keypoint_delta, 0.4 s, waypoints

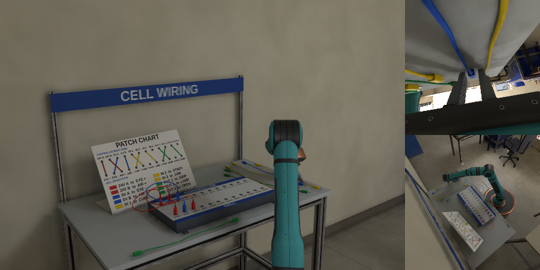R 462 678 1774, 43 65 -63, 83 0 56, 23. Camera 694, 0 24 97, 100 2 0

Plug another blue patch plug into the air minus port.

R500500500518500512481500486
